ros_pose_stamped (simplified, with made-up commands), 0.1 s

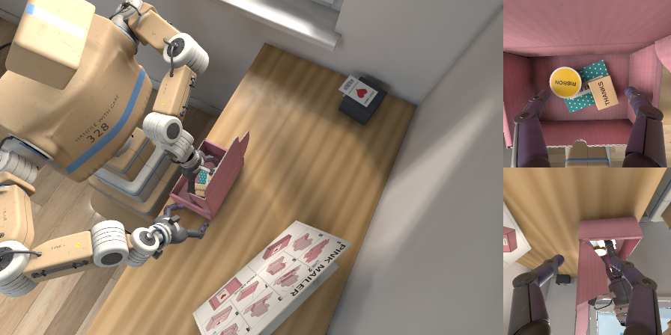R 468 -145 143, 9 59 -80, -99 14 0, 71, tips 0 -44 146, 0 44 147. L 425 -12 53, 24 0 -97, 1 -100 0, 118, tips 0 68 147, 0 -67 147. Base. Camera 721 -278 1152, -16 32 -93, 88 47 1
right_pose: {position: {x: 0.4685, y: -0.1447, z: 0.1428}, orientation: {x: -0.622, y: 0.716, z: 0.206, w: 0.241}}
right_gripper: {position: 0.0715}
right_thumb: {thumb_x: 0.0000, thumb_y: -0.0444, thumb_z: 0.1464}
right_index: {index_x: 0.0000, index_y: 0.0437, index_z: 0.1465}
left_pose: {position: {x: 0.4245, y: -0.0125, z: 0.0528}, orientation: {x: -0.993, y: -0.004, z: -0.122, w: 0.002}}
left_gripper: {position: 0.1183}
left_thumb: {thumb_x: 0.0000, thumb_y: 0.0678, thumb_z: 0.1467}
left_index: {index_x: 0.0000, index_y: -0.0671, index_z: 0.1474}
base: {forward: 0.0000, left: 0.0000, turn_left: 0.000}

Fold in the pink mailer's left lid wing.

right_pose: {position: {x: 0.4679, y: -0.1451, z: 0.1432}, orientation: {x: -0.622, y: 0.716, z: 0.206, w: 0.241}}
right_gripper: {position: 0.0721}
right_thumb: {thumb_x: 0.0000, thumb_y: -0.0447, thumb_z: 0.1464}
right_index: {index_x: 0.0000, index_y: 0.0445, index_z: 0.1464}
left_pose: {position: {x: 0.4246, y: -0.0163, z: 0.0525}, orientation: {x: -0.993, y: -0.004, z: -0.122, w: 0.002}}
left_gripper: {position: 0.1058}
left_thumb: {thumb_x: 0.0000, thumb_y: 0.0619, thumb_z: 0.1477}
left_index: {index_x: 0.0000, index_y: -0.0561, index_z: 0.1494}
base: {forward: 0.0001, left: 0.0000, turn_left: 0.000}
